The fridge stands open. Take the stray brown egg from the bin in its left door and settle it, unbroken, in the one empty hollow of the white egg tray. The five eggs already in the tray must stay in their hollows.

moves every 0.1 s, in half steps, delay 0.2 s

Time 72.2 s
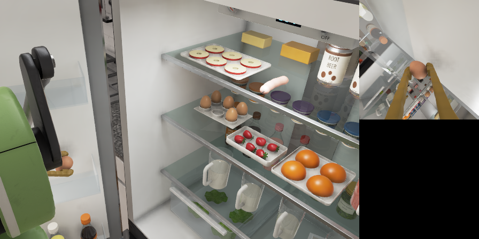C533 R420661429543557570461442571041e456546287

R546466501523514520500
R550466503525516520500
R554466506527518520500
R555468508527518520500
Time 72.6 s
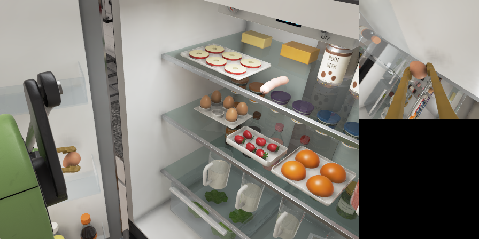C533 R427656430543553573473430566041e459548280

R557474508527518520500
R557478508525520520500
R557482510525520522500
R557486514525520522500
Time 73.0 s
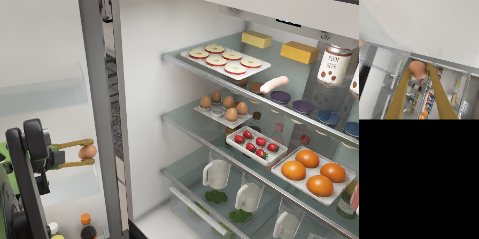C533 R439651433545546577493416554041e459551271

R559490514525522522500
R560490517523522520500
R560490519523520520500
R560492519525520522500
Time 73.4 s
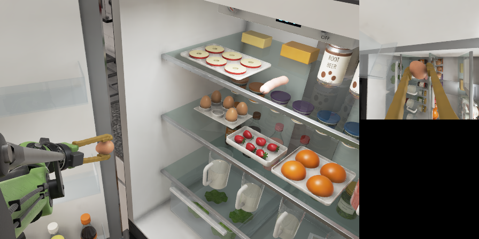C533 R452649436549540577515408537041e454551269

R560494521525520522500
R562494521525520522500
R564492521525518522500
R563492523525518522500
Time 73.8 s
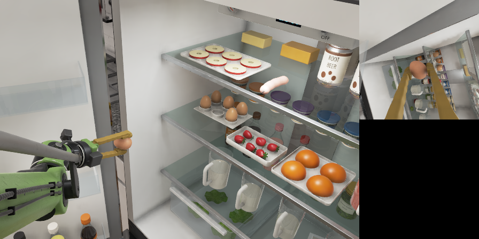C533 R463648441553535577531407520041e447549274

R563490525525518522500
R563490527525518522500
R563490525525518522500
R563488527525516522500
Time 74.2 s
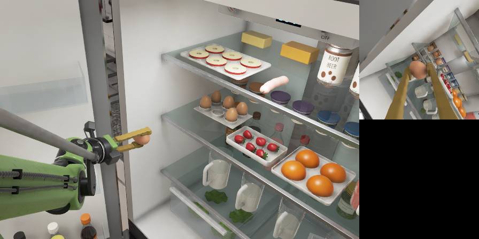C533 R478647447558529576549413496041e441546283

R564486529527516522500
R564484529527516524500
R564482531527514524500
R566480534527514522500
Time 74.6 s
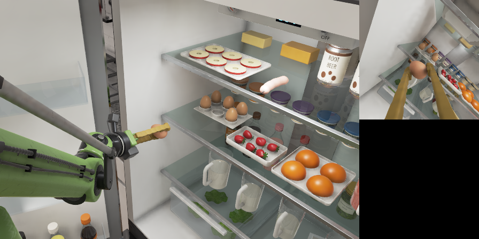C533 R492645454562525574561425474041e439544294

R566480536527514522500
R563478537527514524500
R561476539527514524500
R561474539527512524500
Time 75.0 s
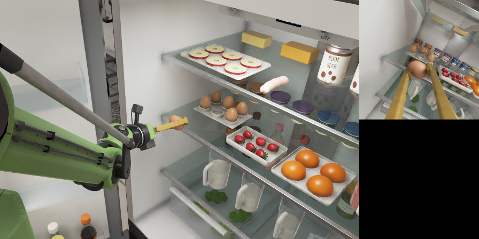C533 R506642462565522572569444455041e439544304

R562474543527512524500
R560474545525514524500
R557476551525514524500
R557478555525514524500
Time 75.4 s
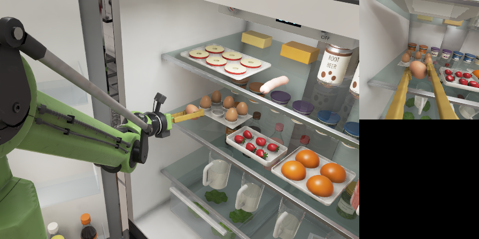C533 R519637471568521570573467440041e441543313

R556484557525516524500
R554486560523516525500
R551494564523516525500
R552500562521516523500
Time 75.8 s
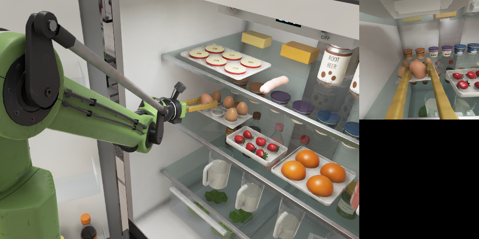C533 R531634483571522566569492428041e445544324

R543506553518514519500
R534506541514512516500
R519502521509506509500
R505498505
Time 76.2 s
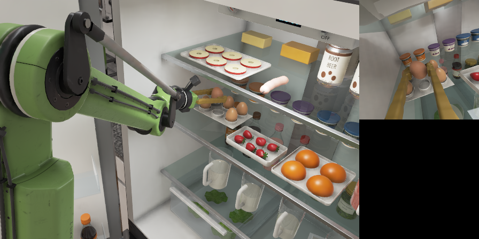C533 R541635496575525562560513421041e451547338

hold
hold
hold
hold
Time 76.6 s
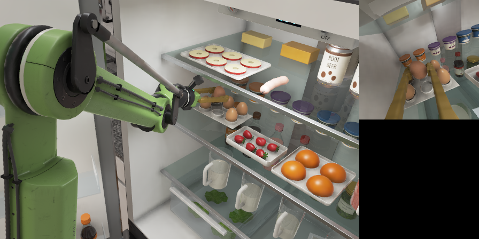C533 R543635498575525561559517421041e452548341

R500496498
R502496498
hold
hold
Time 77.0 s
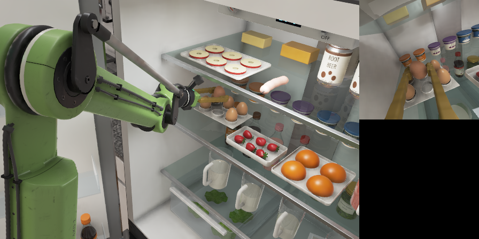C533 R543635498575525561559516421041e452548342

hold
R500510500495500503500
R502526500493502509500
R502534502490502513500
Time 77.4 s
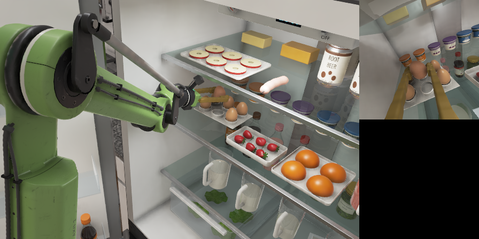C533 R543635498575526561559516421041e452548342

R500534502488500512500
R500530500488500510500
R500526500493500509500
R500522500495502505500
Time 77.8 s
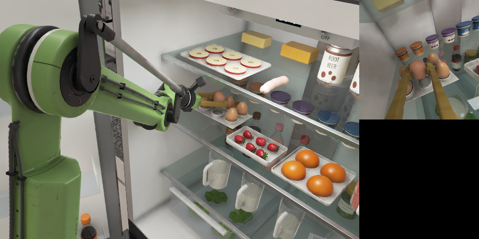C533 R543643499573536558557515419041e453549344

R500518498
R502514498
R502510498
R500506498
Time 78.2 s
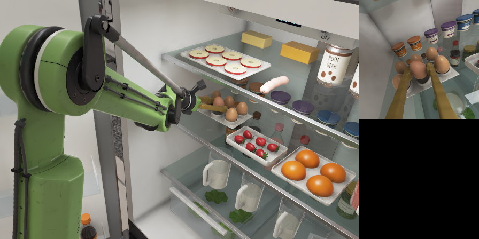C533 R543648500572540556556514418041e454550347

R500504498
hold
R501498496
hold
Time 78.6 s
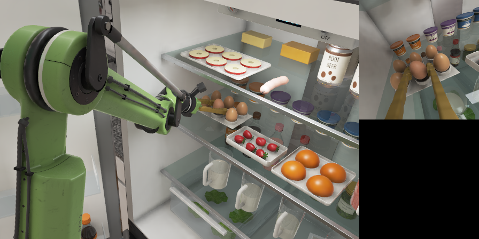C533 R543650500572540556556514418041e455551348

hold
R500496498500500500510
R500496498500500500505
hold
hold
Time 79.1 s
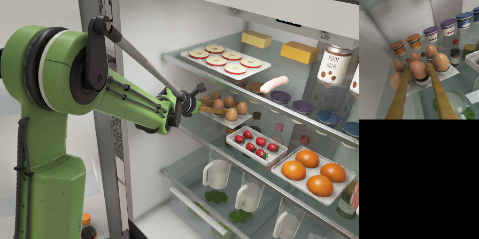C533 R543650500572540556556514418041e455551348

hold
R495492493
R492484489
R488480484502500498500
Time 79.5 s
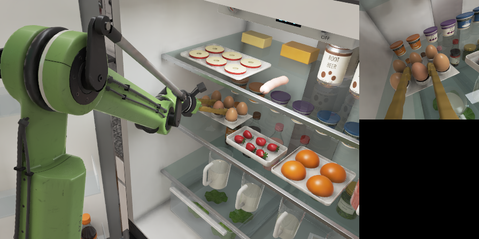C533 R543650500572540556556514418046e455551348

R486480484505500495500
R479478477507500493500
R470474469508500489509
R460472458510500487500
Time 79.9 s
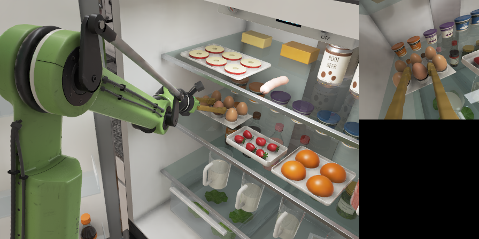C533 R541647497573538557556514418046e453549345

R449476450510500487540
R440478441507500491500
R434480436503500496540
R438484443
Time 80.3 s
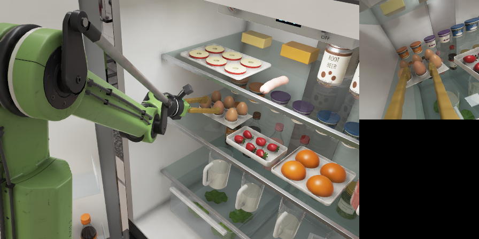C533 R533642490576528559557515419056e449547337

R449490450
R472496472
R492496489
hold
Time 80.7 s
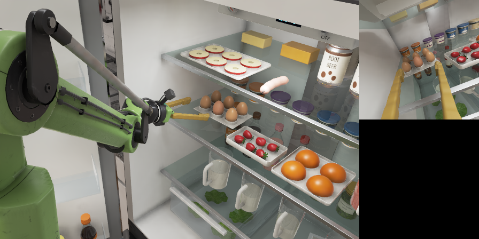C533 R520639478576526559558515420092e444544324

hold
hold
R500498498
hold
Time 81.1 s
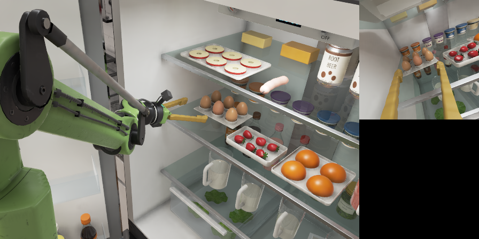C533 R519639477576526559558515420096e443544323

hold
hold
hold
hold
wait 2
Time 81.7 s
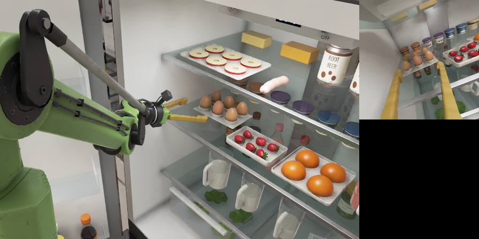C533 R519639477576526559558515420096e443544323

hold
hold
hold
hold
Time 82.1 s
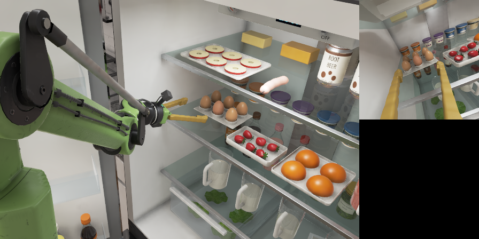C533 R519639477576526559558515420096e443544323

done
